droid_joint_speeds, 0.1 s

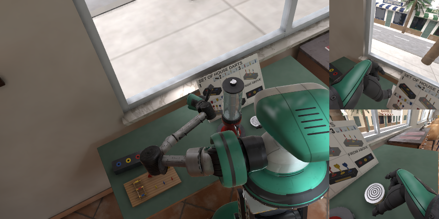R joints -4 21 -34 87 -40 -44 133, 455 -162 845, 55 38 -74, 58 -82 1, 66, tips 15 -8 124, 15 101 125, 6 43 75, -10 40 66, -22 39 59. L joints 42 63 -61 130 8 -77 142, 496 199 1161, 64 -40 -66, -54 -84 -1, 31, tips 15 -15 124, 15 -78 125, 6 -44 74, -10 -40 66, -21 -39 59. Torso joints 461. Base. Camera -445 357 2325, 61 2 -79, -16 -97 -15

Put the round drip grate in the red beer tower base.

[-0.01, 0.00, 0.00, 0.00, 0.00, 0.00, 0.00, 0.31, 0.000, 0.000, 0.000, 0.000, 0.000, 0.000, 0.000, 0.000, 0.000, 0.000, 0.000, 0.000, 0.000, 0.000, 0.000, -0.13, -0.02, -0.05, -0.14, -0.15, -0.09, 0.23, 0.68, 0.000, 0.000, 0.000, 0.000, 0.000, 0.000, 0.000, 0.000, 0.000, 0.000, 0.000, 0.000, 0.000, 0.000, 0.000, 0.000, 0.000, 0.000, 0.00]
